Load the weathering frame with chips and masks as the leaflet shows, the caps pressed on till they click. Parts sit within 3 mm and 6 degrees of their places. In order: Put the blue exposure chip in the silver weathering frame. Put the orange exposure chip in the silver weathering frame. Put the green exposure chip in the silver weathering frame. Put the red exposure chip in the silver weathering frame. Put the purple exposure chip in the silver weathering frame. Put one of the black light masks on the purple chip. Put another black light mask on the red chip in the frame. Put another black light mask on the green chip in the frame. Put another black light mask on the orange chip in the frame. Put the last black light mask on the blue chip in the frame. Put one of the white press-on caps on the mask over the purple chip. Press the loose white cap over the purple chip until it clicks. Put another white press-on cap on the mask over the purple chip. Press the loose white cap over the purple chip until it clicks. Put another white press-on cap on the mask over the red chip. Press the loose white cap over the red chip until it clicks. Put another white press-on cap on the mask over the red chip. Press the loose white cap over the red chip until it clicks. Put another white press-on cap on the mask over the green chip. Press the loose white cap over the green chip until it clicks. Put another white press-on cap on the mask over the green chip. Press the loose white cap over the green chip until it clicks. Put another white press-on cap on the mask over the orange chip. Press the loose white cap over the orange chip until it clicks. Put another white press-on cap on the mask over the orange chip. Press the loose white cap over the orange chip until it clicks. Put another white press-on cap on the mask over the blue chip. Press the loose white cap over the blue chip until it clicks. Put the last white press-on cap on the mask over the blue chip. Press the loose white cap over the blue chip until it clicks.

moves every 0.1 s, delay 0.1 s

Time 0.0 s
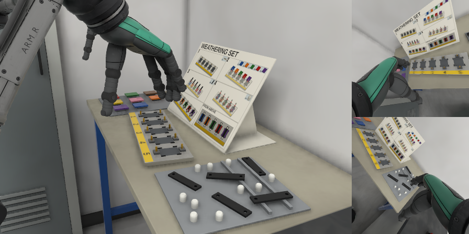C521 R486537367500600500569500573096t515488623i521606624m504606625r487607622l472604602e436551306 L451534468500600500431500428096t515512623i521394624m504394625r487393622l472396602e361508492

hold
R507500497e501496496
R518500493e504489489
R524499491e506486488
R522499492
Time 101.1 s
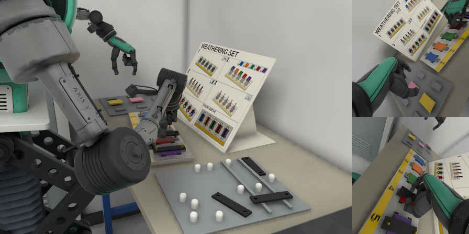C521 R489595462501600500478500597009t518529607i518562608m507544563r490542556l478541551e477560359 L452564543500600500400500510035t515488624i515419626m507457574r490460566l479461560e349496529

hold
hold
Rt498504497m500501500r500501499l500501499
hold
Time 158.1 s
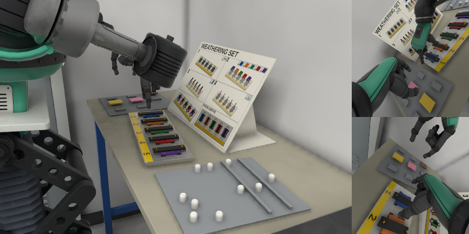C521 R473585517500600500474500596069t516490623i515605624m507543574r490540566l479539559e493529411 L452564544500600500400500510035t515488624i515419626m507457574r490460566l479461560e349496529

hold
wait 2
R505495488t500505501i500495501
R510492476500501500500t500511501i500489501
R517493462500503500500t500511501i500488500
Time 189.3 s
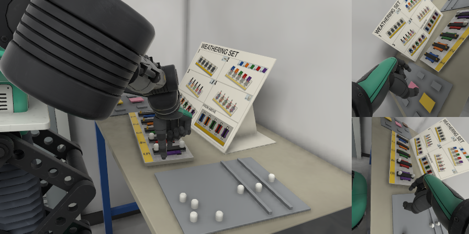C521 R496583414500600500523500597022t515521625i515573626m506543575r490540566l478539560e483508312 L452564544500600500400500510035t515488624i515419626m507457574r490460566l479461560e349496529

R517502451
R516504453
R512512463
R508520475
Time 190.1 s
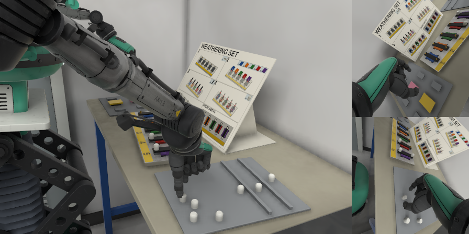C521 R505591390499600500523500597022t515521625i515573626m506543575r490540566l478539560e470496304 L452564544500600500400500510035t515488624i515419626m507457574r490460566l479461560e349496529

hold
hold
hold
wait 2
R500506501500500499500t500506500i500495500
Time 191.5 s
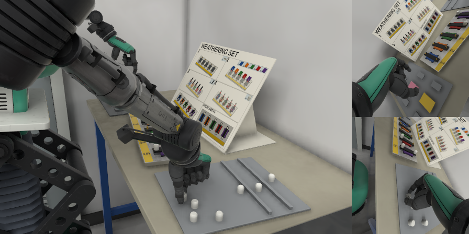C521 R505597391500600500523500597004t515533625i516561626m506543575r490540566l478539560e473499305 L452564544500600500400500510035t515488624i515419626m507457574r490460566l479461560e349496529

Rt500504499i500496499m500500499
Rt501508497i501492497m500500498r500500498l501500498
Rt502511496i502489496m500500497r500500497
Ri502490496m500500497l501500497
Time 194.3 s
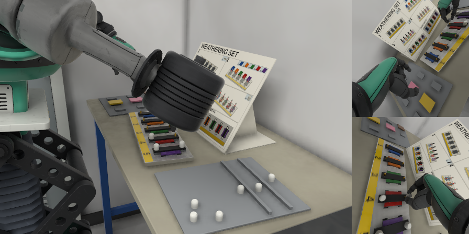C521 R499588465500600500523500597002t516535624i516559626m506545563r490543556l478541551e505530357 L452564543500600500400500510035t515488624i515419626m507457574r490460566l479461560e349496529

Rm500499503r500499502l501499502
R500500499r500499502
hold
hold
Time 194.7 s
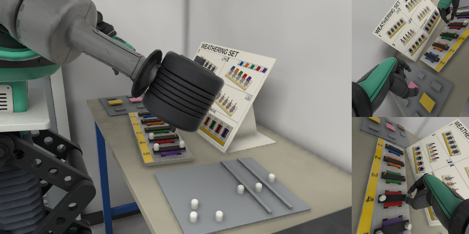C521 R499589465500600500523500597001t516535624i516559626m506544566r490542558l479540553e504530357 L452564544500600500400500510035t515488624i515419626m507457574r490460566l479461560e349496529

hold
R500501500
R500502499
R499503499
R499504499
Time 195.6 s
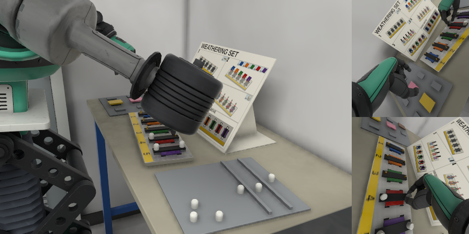C521 R499591465500600500523500597001t516535624i516559626m506544566r490542558l479540553e504531357 L452564544500600500400500510035t515488624i515419626m507457574r490460566l479461560e349496529

R500503500
R500504500
R500504500
hold
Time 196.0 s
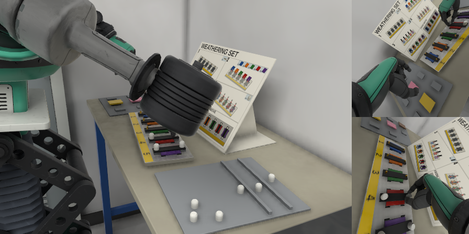C521 R499592465500600500523500597001t516535624i516559626m506544566r490542558l479540553e504532357 L452564544500600500400500510035t515488624i515419626m507457574r490460566l479461560e349496529

R500500500
Ri501494498m500500501r500500501l500500501
hold
hold
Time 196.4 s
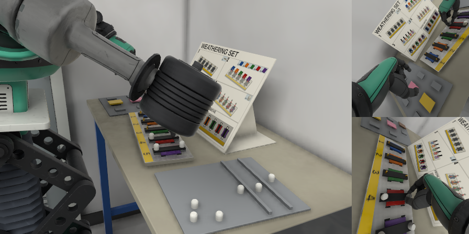C521 R499593465500600500523500597001t516535624i516559626m506544567r490542559l478540554e504532357 L452564544500600500400500510035t515488624i515419626m507457574r490460566l479461560e349496529

hold
hold
R500499499t501505499i501495499
Rt500502500i500498500
R500499500501501501500t500499500i500501500
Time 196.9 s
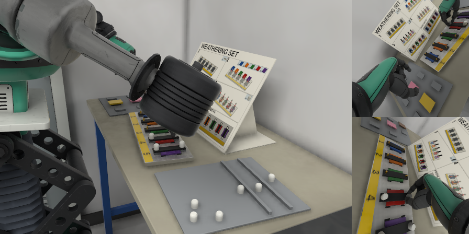C521 R499592465500600500523500597001t516535625i516559626m506544567r490542559l478540554e504532357 L452564544500600500400500510035t515488624i515419626m507457574r490460566l479461560e349496529

Rt500498500
R500499500500500500500t500498499i500502499
R500498499t500498500i499502500
R500492499t500497500i499504500
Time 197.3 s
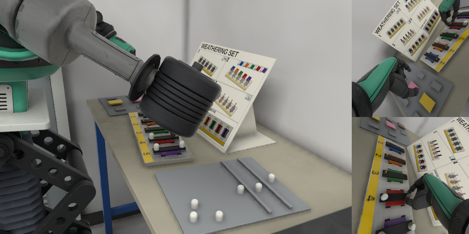C521 R499592465500600500523500597005t516533624i516561625m506544567r490542559l478540554e504532357 L452564544500600500400500510035t515488624i515419626m507457574r490460566l479461560e349496529

R500486497t500497500m500500501r500500501l500500501
R501486493m500500502r500500502l500500502
R501492488m500501503
R500498489m500501503r500500502l500500502
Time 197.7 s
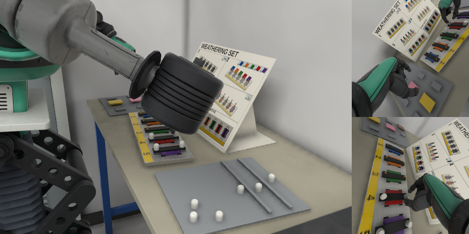C521 R499588463500600500523500597009t515530624i515564626m506544568r490542560l478540555e504530355 L452564544500600500400500510035t515488624i515419626m507457574r490460566l479461560e349496529

R500502493i500499500m500500502r500500502
R500506497i500499500m500500502r500500502l500500502
R501509498m500500502r500500502
R501507498m500500502l501500501
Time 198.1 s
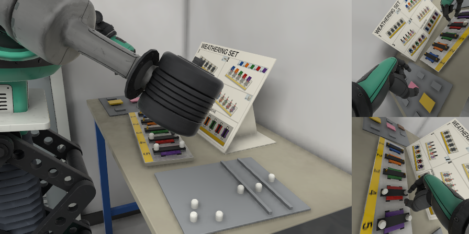C521 R499588460500600501523499597009t516530624i515563625m507544571r490542563l478540557e503530352 L452564544500600500400500510035t515488624i515419626m507457574r490460566l479461560e349496529

Rr500499501
Rm500500502r500499501l501499501
hold
Ri500501500m500499501r500499501
R502500496t500494500i500507500l500500501
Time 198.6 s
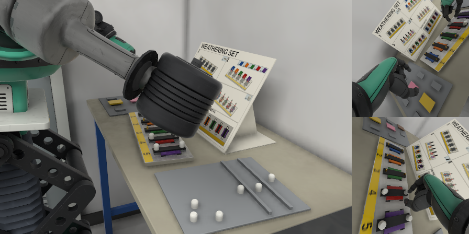C521 R499589460500600501523499597009t516530624i515563625m507544574r490541565l479539559e503530352 L452564544500600500400500510035t515488624i515419626m507457574r490460566l479461560e349496529

R504488492t500491500i500512500
R510481483499499500500i499512500
R518483470500497500500i500505500
R524491459500497500500i500499500
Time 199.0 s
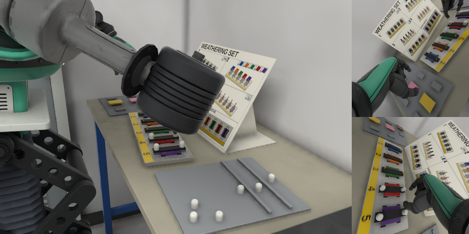C521 R502584456500600500522500597023t515522624i515576625m507543574r490540566l478539560e503527349 L452564544500600500400500510035t515488624i515419626m507457574r490460566l479461560e349496529

R527496455500497500500i500497500
R528498454500496500500e487477464
R528500454500496501500e486477467
R528500454500496501500
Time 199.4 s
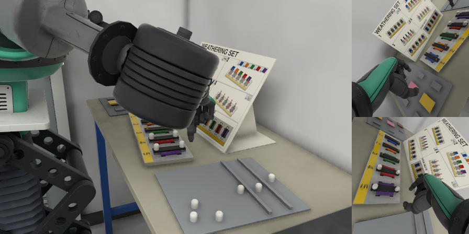C521 R515583435500600501517499599023t515521624i515573625m507543574r490540566l478539560e498516330 L452564543500600500400500510035t515488624i515419626m507457574r490460566l479461560e349496529

R528501454499496500500
R528499455499496500500
R528500454500496500500
R527500454500496500500
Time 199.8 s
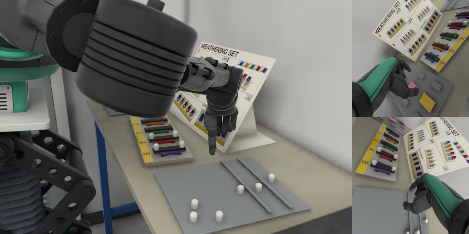C521 R525583419500600500512500599022t515521624i515573625m507543574r490540566l478539560e493512322 L452564543500600500400500510035t515488624i515419626m507457574r490460566l479461560e349496529

R527501455500496500500
R524507461
R518516469499498500500
R511521481499498500500
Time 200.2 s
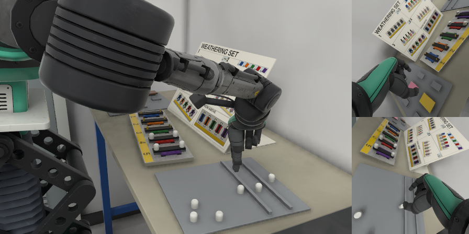C521 R535585402500600501508499600022t515521624i515573625m507543574r490540566l478539560e488509316 L452564543500600500400500510035t515488624i515419626m507457574r490460566l479461560e349496529

R505518492
R501511499
R500506500
R500503500
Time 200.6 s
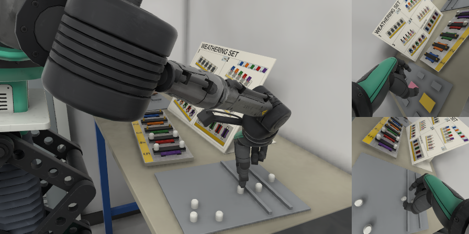C521 R537591399500600500506500600022t515521624i515573625m507543574r490540566l478539560e488510317 L452564544500600500400500510035t515488624i515419626m507457574r490460566l479461560e349496529

hold
hold
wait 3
R500506499t500504500i500495500
R499513499
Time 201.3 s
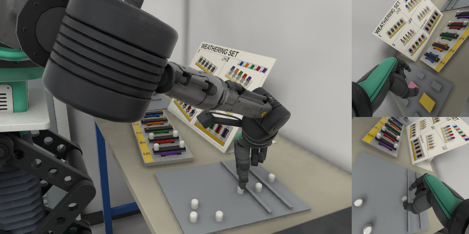C521 R538592399500600500507500600022t515521624i515573625m507543574r490540566l478539560e488511317 L452564544500600500400500510035t515488624i515419626m507457574r490460566l479461560e349496529

R499515499t500504500i500495500
R499512500t500504500i500495500
R500507500t499504500i500495500
Rt499504500i500495500
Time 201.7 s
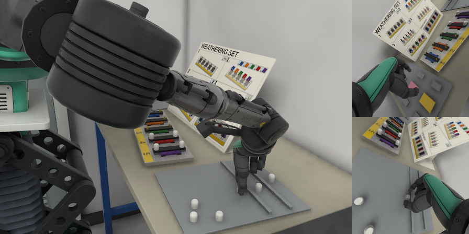C521 R537597399500600500506500600014t516526624i515566626m507543574r490540566l478539560e489513318 L452564544500600500400500510035t515488624i515419626m507457574r490460566l479461560e349496529

Rt499504500i500495500
Rt500504500i500495500
Rt500504500i500494500
Rt500504500i500495500
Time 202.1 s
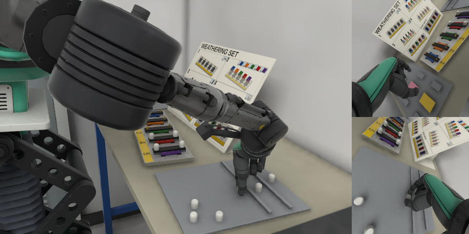C521 R537597399500600500506500600007t515530624i515561626m507543574r490540566l478539560e489513318 L452564544500600500400500510035t515488624i515419626m507457574r490460566l479461560e349496529

Rt500502500i500498500
Rt501504499i501495498
Rt501508497i502491496m500500498r500501498l500500498
Rt501512496i502488495m500500497r500500497l501500497
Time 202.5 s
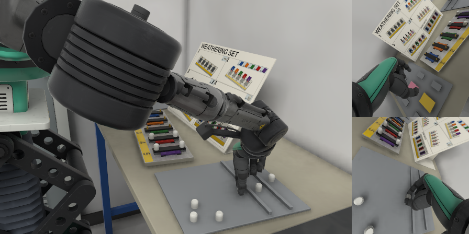C521 R537597399500600500507500600004t515532625i516558626m507543574r490540566l478539560e489513318 L452564544500600500400500510035t515488624i515419626m507457574r490460566l479461560e349496529

Ri501490496m500500497r500500497
R500493500i501490497m500500497r500500497l501501497
R500480500t502511497m500500497r500500497
R496469505500501500500m500500497r500500497l500500498
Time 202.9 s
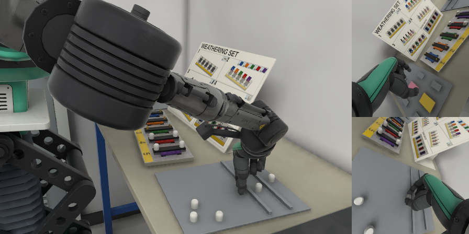C521 R537596399500600500507500600003t514533624i516557625m507543570r490540562l479540556e488512317 L452564544500600500400500510035t515488624i515419626m507457574r490460566l479461560e349496529

R489464514m500500497r500500497l500500498
R480470526500502500500
R474484536500503500500m500500497r500501497l500501498e506498505
R470496542500503501500e511503510
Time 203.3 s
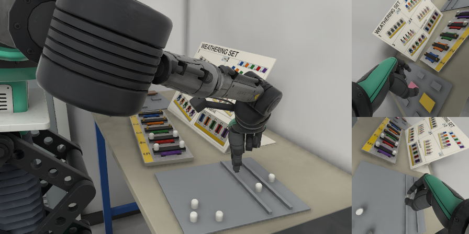C521 R532583406501600500509500600003t515533624i516557625m507544567r490540559l479540553e488509316 L452564543500600500400500510035t515488624i515419626m507457574r490460566l479461560e349496529

R469499543500502501500m500500497l500501498
R468500543501502500500
R468500543501503500500m500501498r499501499
R467500543500503500500
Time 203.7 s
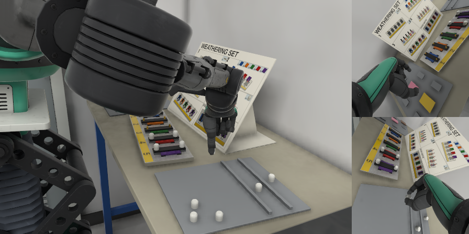C521 R519583423500600500512500599003t515533624i516557625m507544564r490541557l478541551e494513323 L452564544500600500400500510035t515488624i515419626m507457574r490460566l479461560e349496529

R468500543500503500500
R468500543500503500500r500502500
R469500543500503500500e516518534
R468499543500503500500e515518537
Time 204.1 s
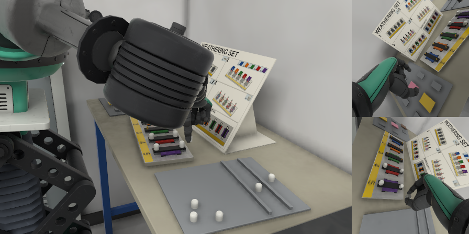C521 R506583440500600500516500599003t515533624i516557625m507545563r490543556l478542551e500520335 L452564544500600500400500510035t515488624i515419626m507457574r490460566l479461560e349496529

R468499543501503500500e513519540
R468500543501503500500
R468500543500503500500
R468500543500502500500
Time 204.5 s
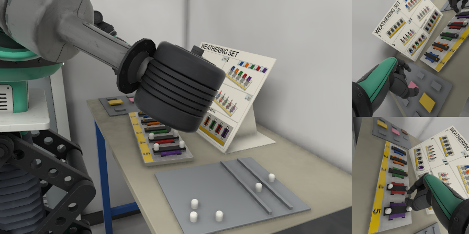C521 R494583455500600500520500598003t515533624i516557625m507545563r490543556l478542551e504526348 L452564543500600500400500510035t515488624i515419626m507457574r490460566l479461560e349496529

R468500543500502500500
R471503539500502500500
R475507533
R483511522
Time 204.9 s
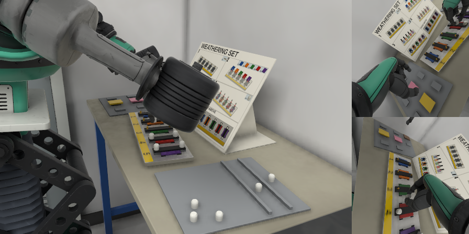C521 R480584474499600500523501597003t515533624i516557625m507545563r490543556l478542551e503536371 L452564544500600500400500510035t515488624i515419626m507457574r490460566l479461560e349496529

R491512511e496505512
R497510503
R500505500
R500503499501500500500
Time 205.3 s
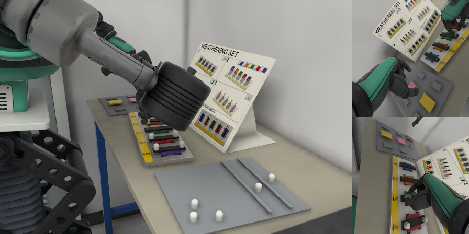C521 R477588478500600500523500597003t515533624i516557625m507545563r490543556l478542551e502537374 L452564544500600500400500510035t515488624i515419626m507457574r490460566l479461560e349496529

hold
R500500500
hold
hold
hold
